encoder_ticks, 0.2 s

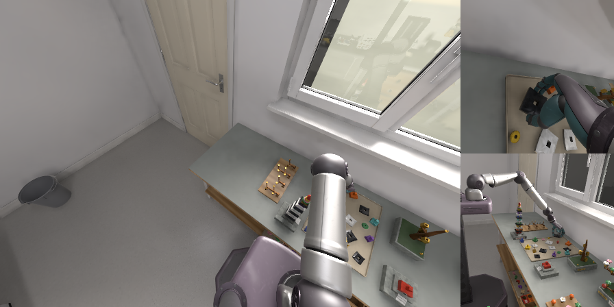R joints -17 84 -35 67 39 8 19, 707 -78 55, 0 1 -100, 81 -58 0, 55, tips 15 12 124, 23 81 126, 7 82 125, -10 41 56, -22 41 51. Torso joints 776. Base. Camera 2 199 933, 47 36 -80, 61 -79 0
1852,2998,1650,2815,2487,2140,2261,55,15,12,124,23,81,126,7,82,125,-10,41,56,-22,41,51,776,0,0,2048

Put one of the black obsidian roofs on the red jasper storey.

1851,2988,1649,2823,2484,2145,2259,40,16,25,123,23,73,124,7,76,124,-11,43,56,-21,41,52,776,0,0,2048
